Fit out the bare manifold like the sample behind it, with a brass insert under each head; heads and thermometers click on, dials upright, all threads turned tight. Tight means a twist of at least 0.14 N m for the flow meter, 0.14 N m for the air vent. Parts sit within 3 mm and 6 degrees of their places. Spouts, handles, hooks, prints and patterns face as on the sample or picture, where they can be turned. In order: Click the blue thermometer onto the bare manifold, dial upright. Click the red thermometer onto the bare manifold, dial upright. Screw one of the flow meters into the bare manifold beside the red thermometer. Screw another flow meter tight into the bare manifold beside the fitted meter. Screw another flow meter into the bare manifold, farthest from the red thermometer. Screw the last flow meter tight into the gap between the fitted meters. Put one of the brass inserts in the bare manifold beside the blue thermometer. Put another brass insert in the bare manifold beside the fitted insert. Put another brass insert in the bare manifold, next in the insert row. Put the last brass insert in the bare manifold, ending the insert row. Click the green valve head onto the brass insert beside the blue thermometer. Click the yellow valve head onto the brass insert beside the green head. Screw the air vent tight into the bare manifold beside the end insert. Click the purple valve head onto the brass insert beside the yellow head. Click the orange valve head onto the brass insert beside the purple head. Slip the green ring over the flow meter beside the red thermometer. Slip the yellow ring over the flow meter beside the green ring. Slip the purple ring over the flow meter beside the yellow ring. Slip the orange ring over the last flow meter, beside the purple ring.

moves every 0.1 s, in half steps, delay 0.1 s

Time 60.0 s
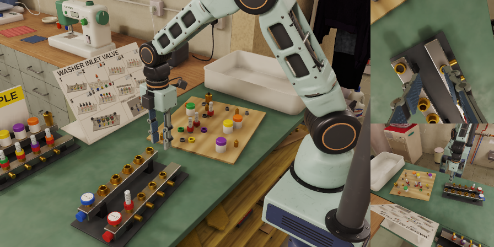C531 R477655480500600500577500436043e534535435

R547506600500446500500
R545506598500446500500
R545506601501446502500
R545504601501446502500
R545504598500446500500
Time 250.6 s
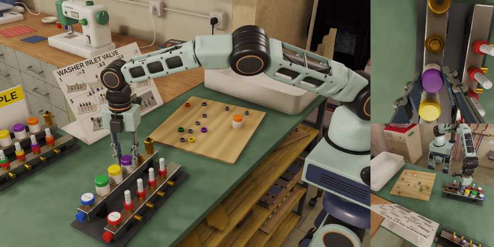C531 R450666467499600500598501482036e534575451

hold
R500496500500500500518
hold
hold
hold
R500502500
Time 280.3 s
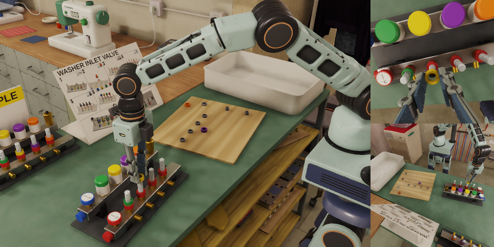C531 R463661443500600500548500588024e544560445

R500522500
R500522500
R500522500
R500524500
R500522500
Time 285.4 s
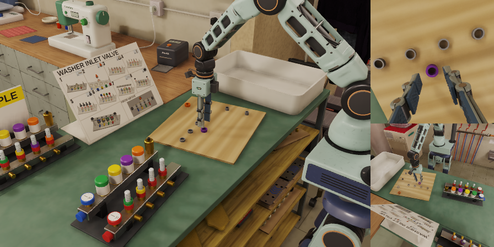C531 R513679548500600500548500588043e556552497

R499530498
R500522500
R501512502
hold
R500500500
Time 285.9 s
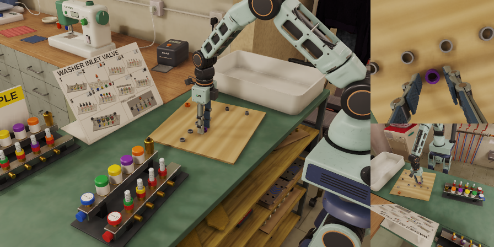C531 R513686547500600500548500588043e554556498

hold
R500500500500500500460
R500500500500500500460
R500500500500500500460
R500500500500500500467
hold
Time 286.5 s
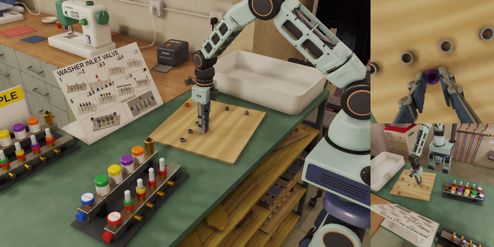C531 R513686547500600500548500588025e554556499

hold
R500496500
R500480500
R499462496
R489452475
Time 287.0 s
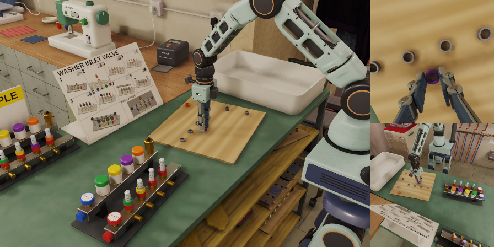C531 R513683547500600500548500588025e555555498

R477450451e505472454
R464452428
R457458413
R453464406
R455470404
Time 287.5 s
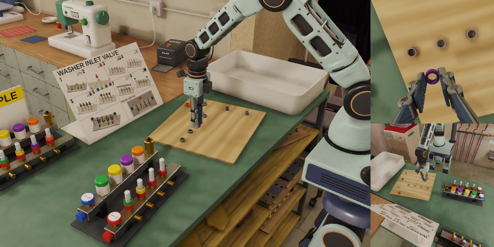C531 R504670530500600500548500588025e557547486

R453472403
R452472404
R452472404500500500500
R452472404
R453472403
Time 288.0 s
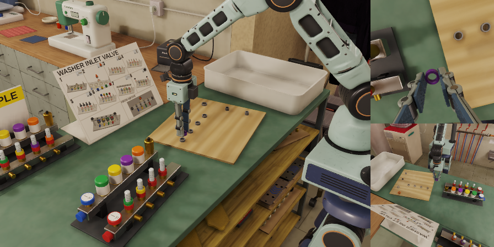C531 R491662504500600501548499588025e557544472

R453472403e494504450
R453472403
R452474404
R452474404
R452476404
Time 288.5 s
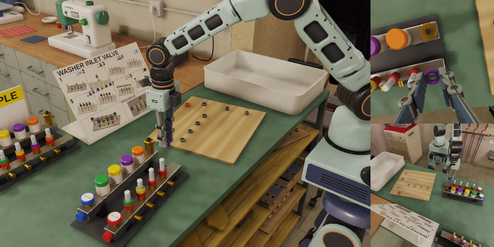C531 R479655477500600500548500588025e555545459

R456484409
R461496420
R472510443
R483518468
R492514488
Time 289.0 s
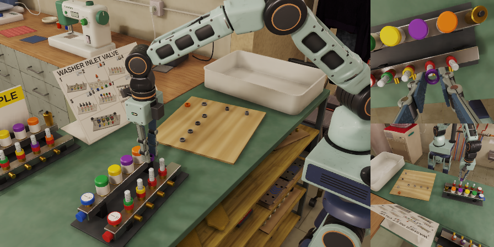C531 R468654456500600500548500588025e550552450

R497506497
hold
R501500502
hold
hold
hold
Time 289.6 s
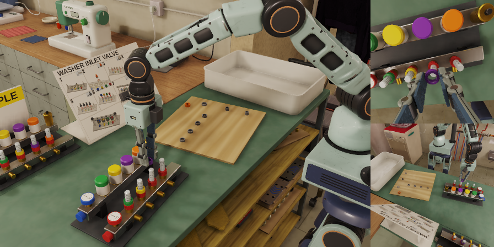C531 R468655456500600500548500588025e550552450

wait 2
R506512498
R510526497
R509530498
R503526500500502500500
R500524500
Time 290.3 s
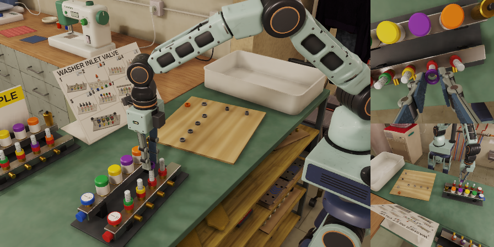C531 R470659455500600500548500588025e549552449

R500524500
R500524500
R500522500
R500522500
R500524500
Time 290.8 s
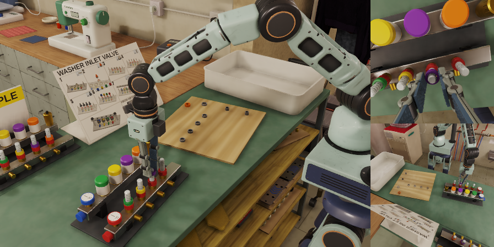C531 R470665455500600500548500588025e547555449

R500524500
R500520500
R500510500
hold
hold
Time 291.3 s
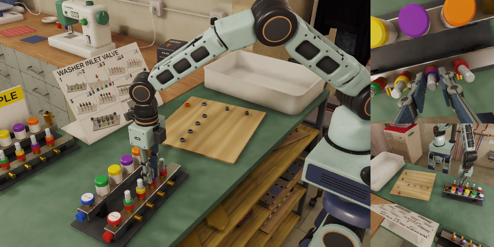C531 R470671455500600500548500588025e546557449

hold
hold
R499500498
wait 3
R500500500500500500517
hold
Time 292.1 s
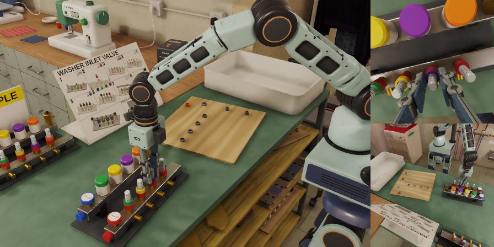C531 R469671455500600500548500588025e546557449

hold
hold
hold
hold
R500490500
R500472500
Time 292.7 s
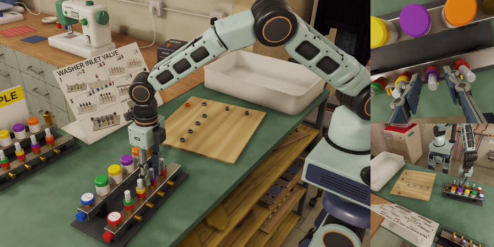C531 R469670455500600500548500588042e546557449

R500450500
R500432500
R503432519e520476504
R505448549
R507466579
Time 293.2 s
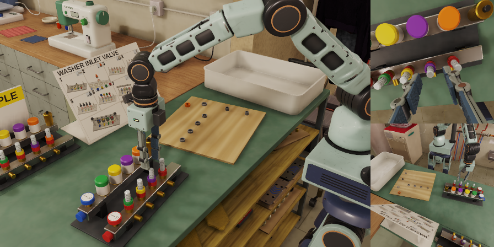C531 R470656458500600500548500588042e550552450

R511482601501500502500
R513490610
R513496613
R512500611
R512502611501500502500
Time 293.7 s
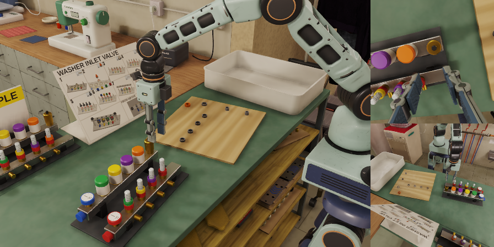C531 R473652486499600501548500588042e552548461

R513500610
R514500612501500502500
R512500611501500502500
R512500611503500503500
R512500611
